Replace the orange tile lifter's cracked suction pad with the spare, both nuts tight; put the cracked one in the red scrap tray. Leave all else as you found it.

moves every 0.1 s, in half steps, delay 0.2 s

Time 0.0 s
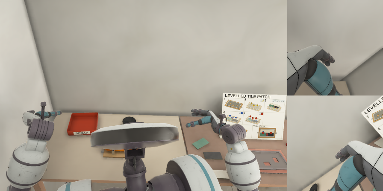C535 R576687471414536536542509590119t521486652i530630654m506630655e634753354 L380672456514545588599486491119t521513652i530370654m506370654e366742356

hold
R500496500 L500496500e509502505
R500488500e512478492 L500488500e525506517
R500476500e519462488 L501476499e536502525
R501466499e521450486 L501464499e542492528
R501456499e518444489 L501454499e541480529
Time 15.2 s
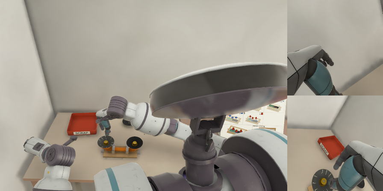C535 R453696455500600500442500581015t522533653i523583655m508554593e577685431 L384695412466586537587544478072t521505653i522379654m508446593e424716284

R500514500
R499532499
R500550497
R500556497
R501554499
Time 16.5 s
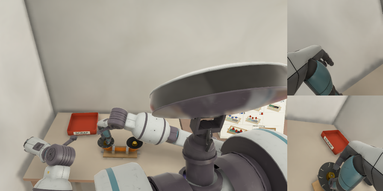C535 R453713455500600500442500581015t522533653i523583655m508554593e581691426 L384695412466586537587544477072t521505653i522379654m508446593e424716284

R500504500
R501510499
R501512499
R500512500
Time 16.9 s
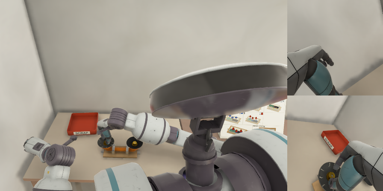C535 R453714455500600500442500581015t522533653i523583655m508554593e581692425 L384695412466586537587544478072t521505653i522379654m508446593e424716284

R500512500
R500512500
R500512500
R500512500
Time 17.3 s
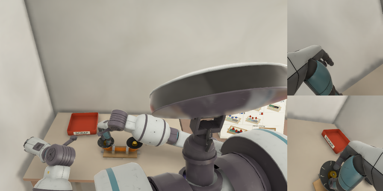C535 R453717455500600500442500581015t522533653i523583655m508554593e581693425 L384695412466586537587544477072t521505653i522379654m508446593e424716284

R500500500
R500498500i499501500
Rt499499501
hold
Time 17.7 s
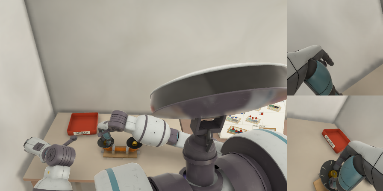C535 R453717455500600500442500581014t522534653i523583655m508554593e581693425 L384695412466586537587544477072t521505653i522379654m508446593e424716284

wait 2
R501502501500498500500t500503500i500499500
R501504501500492500500t500505500i501496500
R501504501500482500500t500505500
R500500500500470500500t500505500i500496500
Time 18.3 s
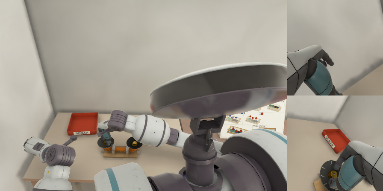C535 R453717455500600500441500581013t521535653i523582655m508554593e582693425 L384695412466586537587544478072t521505653i522379654m508446593e424716284

R500502500500454500500t500500499i500496500
R500502503499440501500i500496500
R500502503499424501500t499504499i500498500m500500499
R500502500497414500500t500510498i501494498m500500497
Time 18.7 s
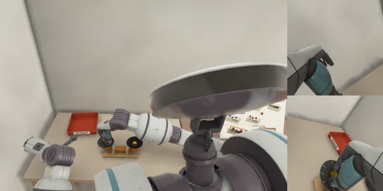C535 R453717455501600501422500563009t522537653i523578655m508554593e587689428 L384695412466586537587544478072t521505653i522379654m508446593e424716284

R500502497496410502500t501515497i502490497m500499496
R499502499496410502500i502488496m500500496e496448534
R499502499496420502500m500500496e483448533
R499502499497432500500m500500496
